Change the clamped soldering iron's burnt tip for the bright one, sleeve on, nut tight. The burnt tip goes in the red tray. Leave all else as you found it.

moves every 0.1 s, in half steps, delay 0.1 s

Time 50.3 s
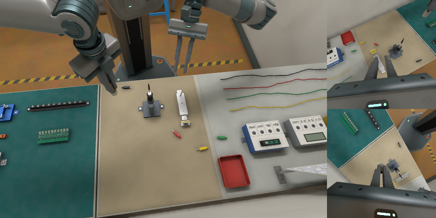C565 R456624329500600500562500578009e372553344 L515634355486582445403500524024e597615415

R419500464499534502500 L379474447497526500500
R440500476499526502500 L388482452499526502500
R467498487 L416502464499520502500
R487496494 L449522480
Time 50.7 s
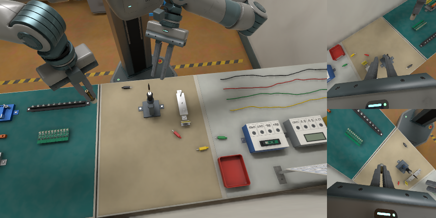C565 R440625322500600500578500563009e360558349 L494630346478582447408500539024e582611402

R497496500500502500500 L479522494
L494512501499502502500
hold
hold
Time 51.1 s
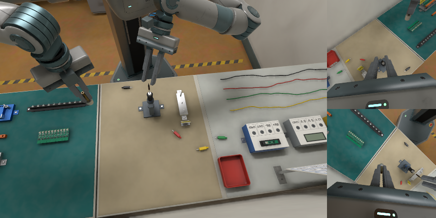C565 R439624321500600500579500561009e359559350 L487633343475582448410500543024e578613400

hold
L500498503
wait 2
R502498504 L502498504
R503498505
hold
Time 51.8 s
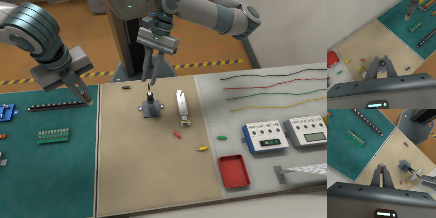C565 R438624321500600500579500561009e359559350 L487634343475582448410500543024e578613400

hold
hold
hold
L499510502
L499524502
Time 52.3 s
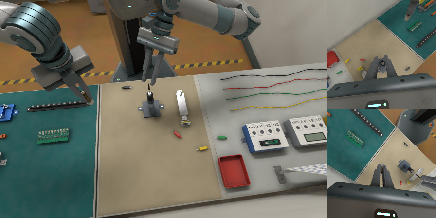C565 R439624321500600500579500561009e359559350 L487634343475582448410500543024e578613400

L498538503
L498542503
L500540503
L500534503
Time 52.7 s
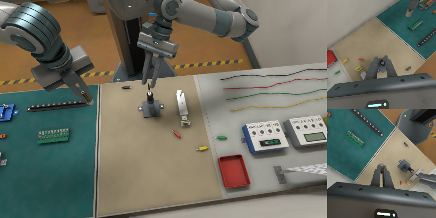C565 R439624321500600500579500561009e359559350 L487639343475582448410500543024e578617401

hold
L500508503
hold
hold
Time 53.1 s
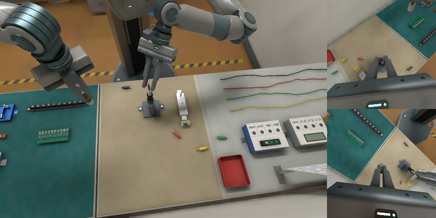C565 R439624321500600500579500561009e359559350 L487644343475582448410500543024e578620402

hold
L500498503500500500476
hold
hold
hold
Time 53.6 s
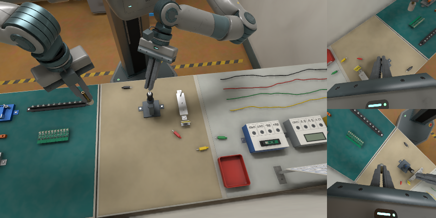C565 R439624321500600500579500561009e359559350 L487644343475582449410500543006e578621402

R500496503 L500494503
L502480501
L503460500
L511442493
L522436485
